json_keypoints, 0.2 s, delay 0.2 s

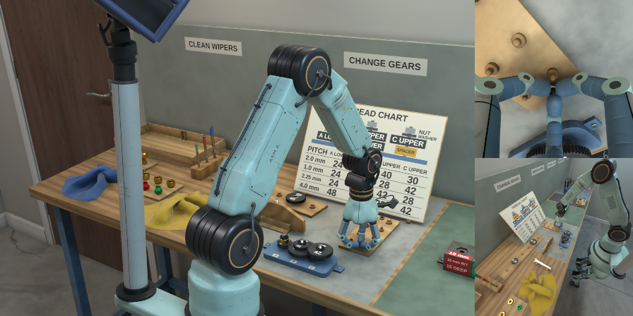R 422 -88 15, -1 0 -100, -95 -30 1, 8, tips 0 -13 132, 10 5 132, -10 6 132. Base. Camera -774 -639 863, 72 56 -40, 59 -80 -7
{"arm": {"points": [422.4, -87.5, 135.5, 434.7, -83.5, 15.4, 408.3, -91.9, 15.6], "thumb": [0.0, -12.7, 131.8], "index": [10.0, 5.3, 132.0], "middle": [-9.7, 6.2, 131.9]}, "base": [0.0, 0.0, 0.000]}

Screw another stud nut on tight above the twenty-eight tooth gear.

{"arm": {"points": [422.2, -85.9, 158.2, 429.8, -80.9, 38.2, 412.9, -91.6, 38.3], "thumb": [0.0, -10.5, 129.9], "index": [5.7, 3.4, 129.4], "middle": [-6.0, 2.8, 128.6]}}
